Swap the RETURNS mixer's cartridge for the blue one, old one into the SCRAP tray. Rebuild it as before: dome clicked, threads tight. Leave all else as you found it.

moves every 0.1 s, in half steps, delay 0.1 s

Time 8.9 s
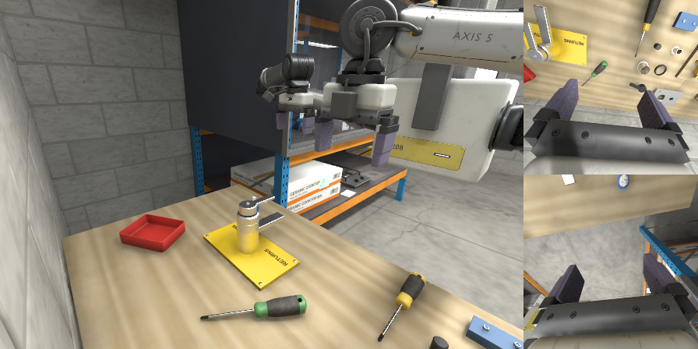C521 R526538441500600500434500575094e509506520 L537530349500600500566500425094e614496324

hold
B505500495
B519500482
B535500467
B545501458
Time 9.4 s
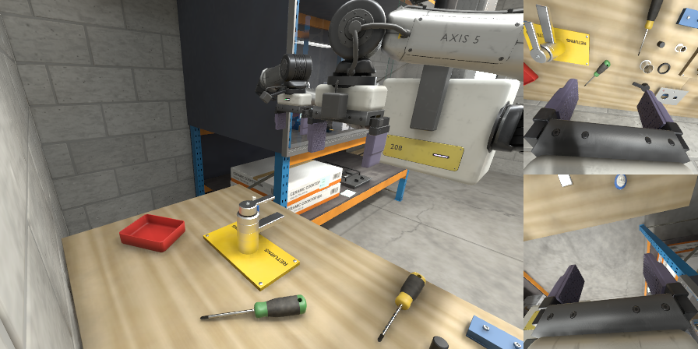C521 R522538442500600500438500578094e507506521 L528531349500600500562500422094e604496321

B546502457
B537503465
B520502481
hold
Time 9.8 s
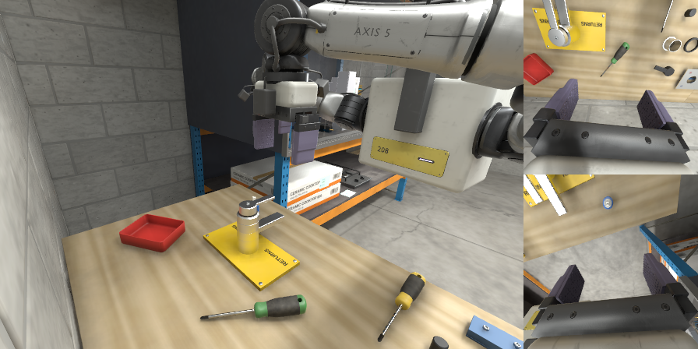C521 R509537442500600500446500584094e504506523 L507530349500600500554500416094e580496314

hold
hold
hold
hold
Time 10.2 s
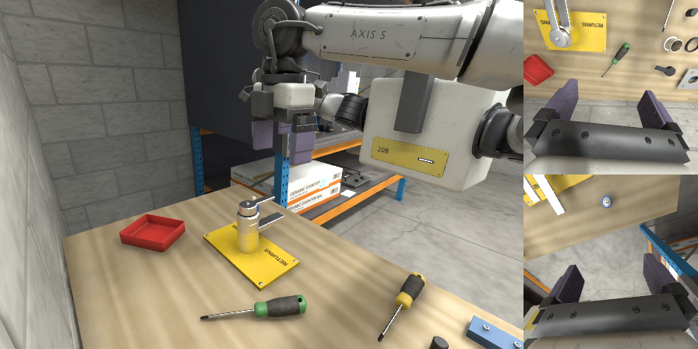C521 R511538443500600500446500584094e505506523 L508530350500600500555500416094e581496314

hold
hold
hold
R499496488500524500466 L516492473500522500460
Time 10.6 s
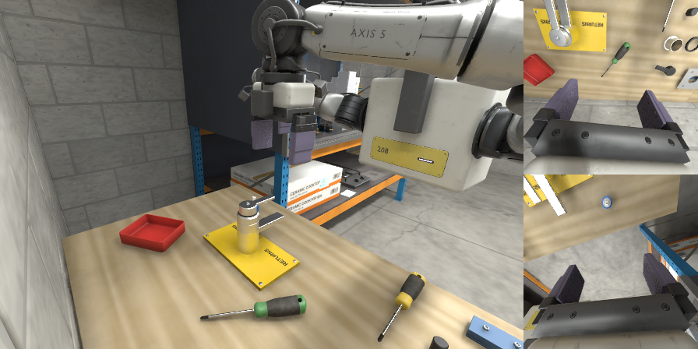C521 R510538443500600500446500584094e505506523 L508530350500600500555500416094e581496314

R500494474500552500500 L535484447500548500460
R500496448500574500500 L546480428500570500460
R500498428500586500500e476460432 L548480426500584500500
R497500411500592500500e473456413 L544482429500590500461
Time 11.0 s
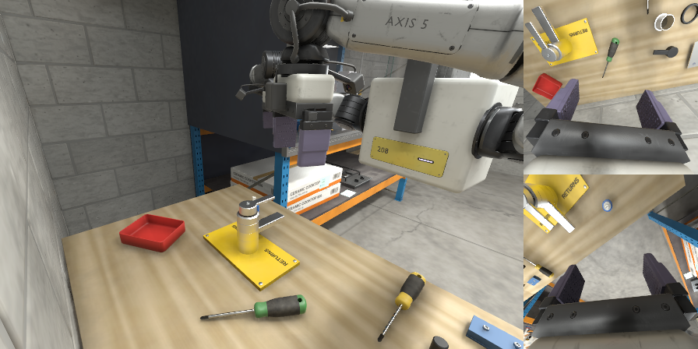C521 R510537433500600500491500600084e501501514 L517526337500600500511500401083e590498305

R498502402500594500500e476456404 L542482435500592500500
R499510394500596500500e479460396 L539484439498594500500e547496470
R499512392498596502500e485462392 L539484441498592500500e548484476
R497516389498596502500e491468391 L539484441500592498500e546490476
